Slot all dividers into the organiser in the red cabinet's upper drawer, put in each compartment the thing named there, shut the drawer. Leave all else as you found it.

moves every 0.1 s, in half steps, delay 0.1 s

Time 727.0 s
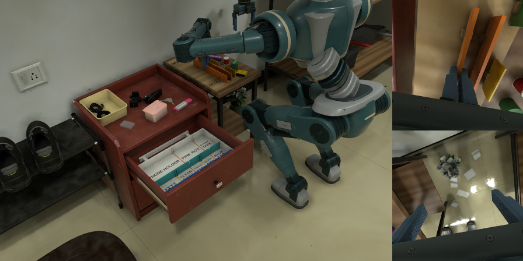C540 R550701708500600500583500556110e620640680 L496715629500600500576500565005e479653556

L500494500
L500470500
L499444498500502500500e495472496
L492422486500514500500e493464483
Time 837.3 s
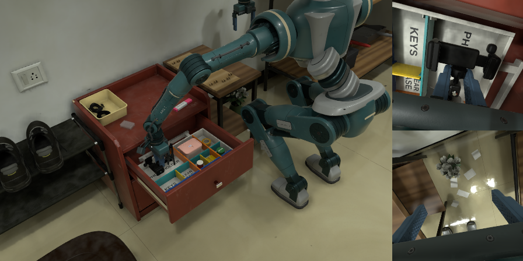C540 R550701708500600500583500556110e620639680 L445760510499600500436499576022e489646503

L500542500
L500530500
L500514500
L500504500
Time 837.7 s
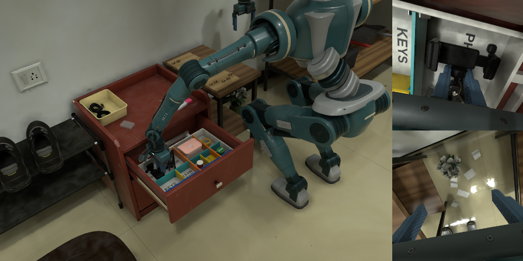C540 R550701708500600500583500556110e620639680 L445770510499600500436500576022e488653508

hold
hold
L500500500
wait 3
L500500500500500500510
L500500500500500500506
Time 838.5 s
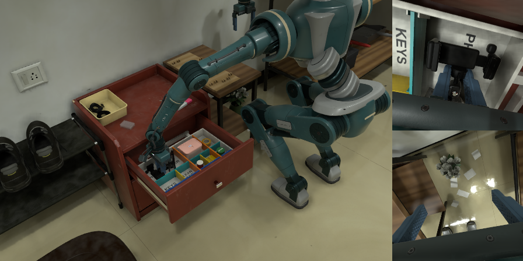C540 R550701708500600500583500556110e620639680 L445770510499600500436499577022e487653508

hold
hold
L500492500
L500468500
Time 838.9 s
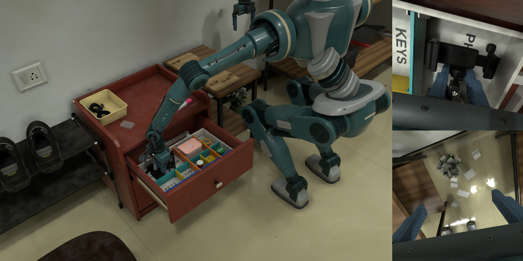C540 R550701708500600500583500556110e620639680 L445770510499600500436499577028e487653508

L500438500500498500500
L500414500
L496402502500502500526
L489392508502508499500
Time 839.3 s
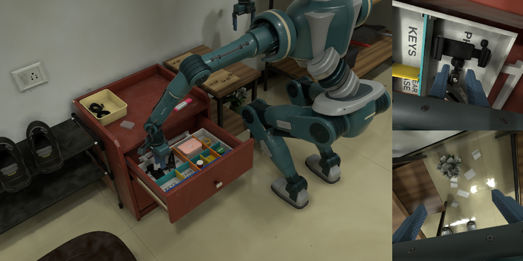C540 R550701708500600500583500556110e620639680 L445758510499600500435500576028e490644502

L483388516502516499500
L477388526499524498500
L465396537499534498500
L451422549499548498500
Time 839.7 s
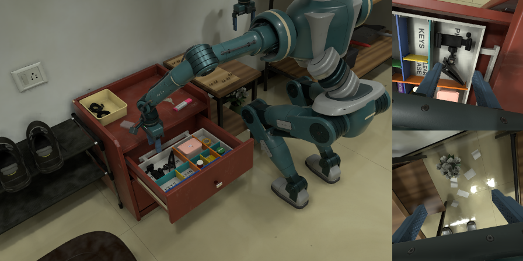C540 R550701708500600500583500556110e620639680 L442734513499600500444499583054e496631494

L442452561500558500500
L438482567502564499500
L437500565502564499500
L437508565500562500500
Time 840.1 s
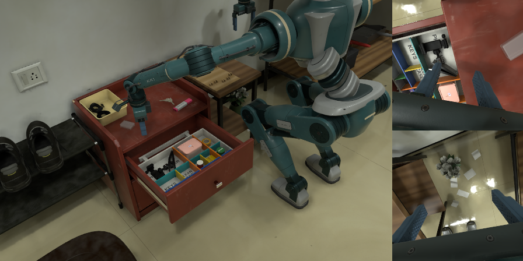C540 R550701708500600500583500556110e620639680 L430722525499600500482500598054e492636498

L437506565498562501500
L441504563498560501500
L446504556500554500500
L459504542500542500500
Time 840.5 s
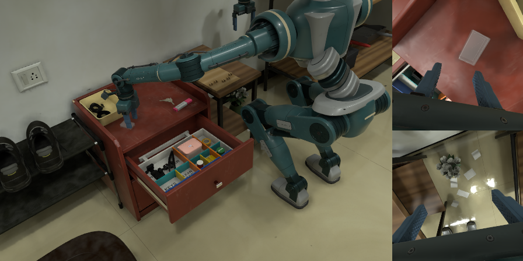C540 R550701708500600500583500556110e620639680 L416723539500600500527500596054e484649513

L474502528498526501500
L486500512499512503500
hold
hold
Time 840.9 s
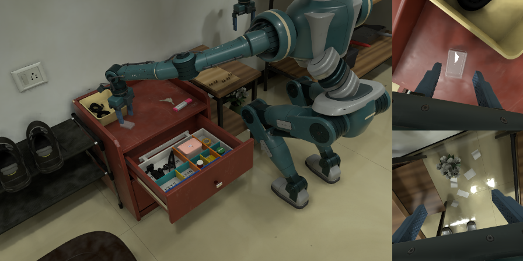C540 R550701708500600500583500556110e620639680 L410723545500600500548500588054e481654525

hold
L500518496500492500500
L499532494500488500500
L498538496500490500500
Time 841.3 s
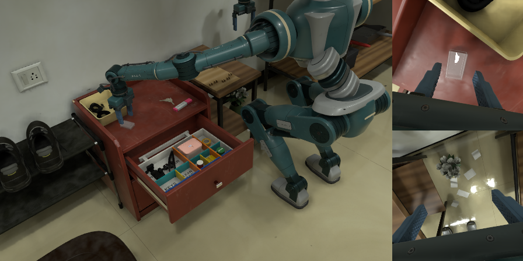C540 R550701708500600500583500556110e620639680 L410725545500600500546500589054e481654525

L499532498500494500471
L499518498
hold
L500500500
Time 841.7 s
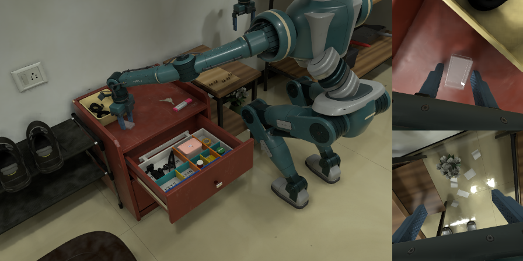C540 R550701708500600500583500556110e620639680 L410731544500600500541500591042e481658529

hold
hold
L500496500
L500474500
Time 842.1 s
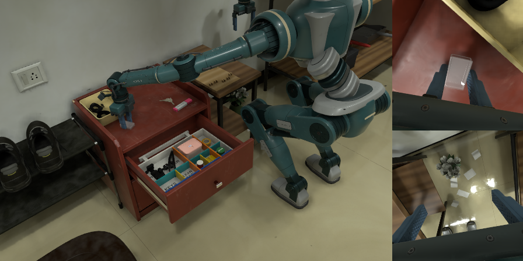C540 R550701708500600500583500556110e620639680 L410731544500600500541500591034e481658528

L503452496
L523444483500504500500
L548452467500510500500
L574480451502516499500
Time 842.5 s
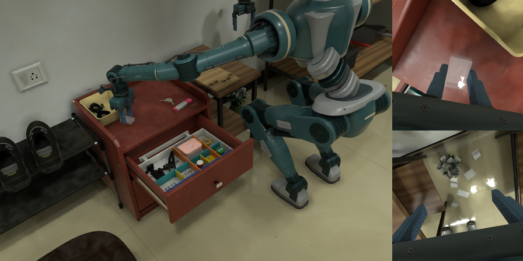C540 R550701708500600500583500556110e620639680 L413722542499600499543501590034e482653521

L593510441502518499500
L601526435501520497500e550426415
L601530435501520497500e550436432
L599538438502518499500e545444449
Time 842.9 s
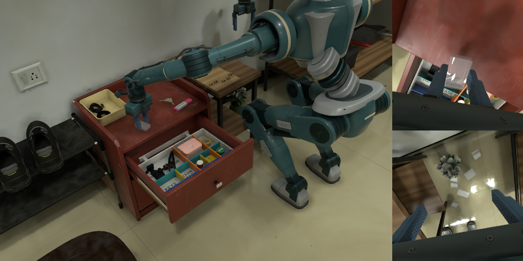C540 R550701708500600500583500556110e620639680 L433723529499600500556501583034e491638500

L598544437502518499500
L594550438501518497500
L591556442499518498500
L590560443500518500500
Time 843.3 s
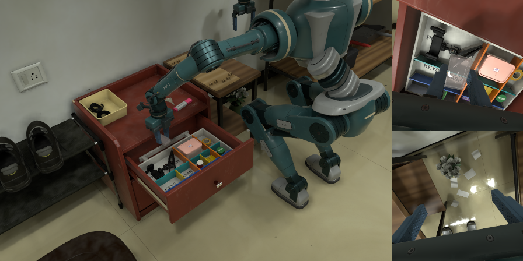C540 R550701708500600500583500556110e620639680 L453733516500600500566500575034e500627491

L583562444500518500500
L574566451500514500500
L560568463500512500500
L535560477500508500500
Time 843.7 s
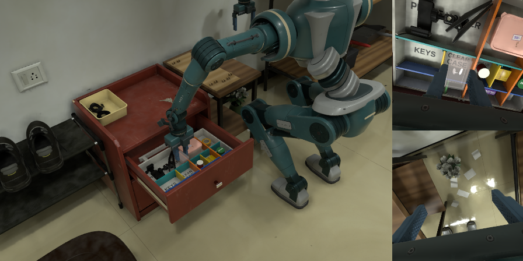C540 R550701708500600500583500556110e620639680 L470748505499600500574500567034e501625490

L515546490
L504524498
hold
hold
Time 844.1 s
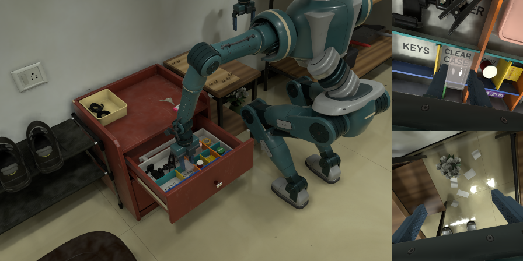C540 R550701708500600500583500556110e620639680 L474756503499600500576500565034e497631493

hold
L499518498
L497536499499500498500
L498548501
L499550498
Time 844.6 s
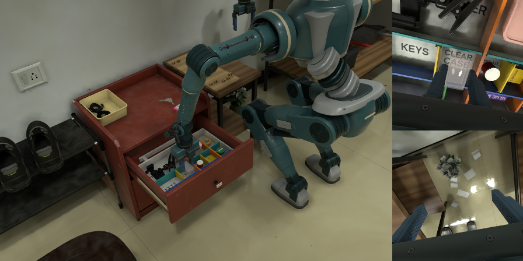C540 R550701708500600500583500556110e620639680 L473759503500600500576500565034e496634494

L499542498
L498530501
L500514500
hold
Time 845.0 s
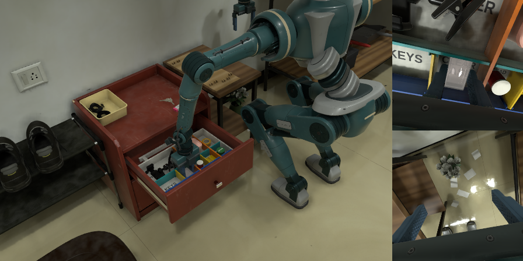C540 R550701708500600500583500556110e620639680 L473768503500600500576500565034e492641499

hold
L500500500
L500500500500500500510
L500500500500500500506
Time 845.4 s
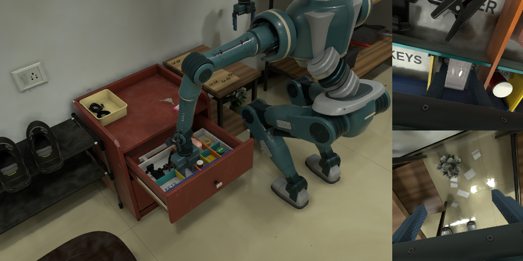C540 R550701708500600500583500556110e620639680 L473769503500600500576500565034e492642499

hold
hold
L500496500
L500474500
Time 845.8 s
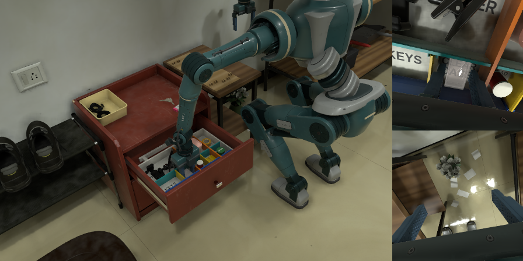C540 R550701708500600500583500556110e620639680 L473769503500600500576500565040e492642499

L499450503500502500500
L497432515502510499500
L494426535505522497505
L488426563508540494500e533464469
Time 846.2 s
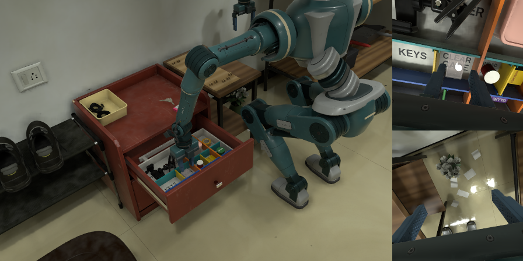C540 R550701708500600500583500556110e620639680 L473757505500600501579499561040e495634494

L485430583511552492500
L482434594514558492500
L484436593515560494500
L482436594516560496500
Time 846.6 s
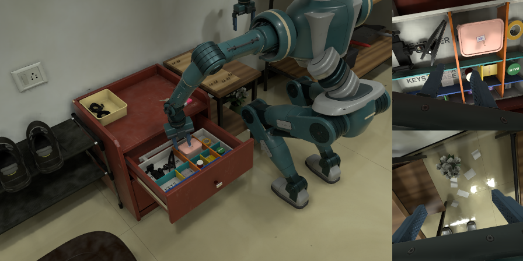C540 R550701708500600500583500556110e620639680 L469742523507599508596491526045e501629489

L482440594516558496500
L482446594517556498500
L483450591520556499500
L483454591521558500500
